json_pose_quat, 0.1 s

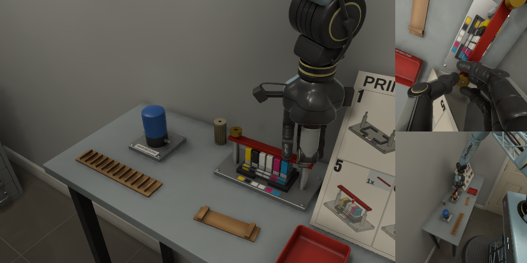R 538 -514 107, 5 2 -100, 95 30 6, 15, tips 0 -15 172, 30 0 171, 0 23 178, -30 8 173. Camera -22 -605 536, 71 42 -56, 47 -88 -6
{"arm": {"position": [0.538, -0.514, 0.107], "rotation": [0.016, 0.592, 0.805, 0.024], "gripper": 0.015, "thumb": [0.000, -0.015, 0.172], "index": [0.030, 0.000, 0.171], "middle": [0.000, 0.023, 0.178], "ring": [-0.030, 0.008, 0.173]}}

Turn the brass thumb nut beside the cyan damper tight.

{"arm": {"position": [0.543, -0.514, 0.107], "rotation": [0.016, 0.647, 0.762, 0.019], "gripper": 0.001, "thumb": [0.000, 0.008, 0.159], "middle": [0.000, 0.008, 0.173], "ring": [-0.030, -0.004, 0.167]}}
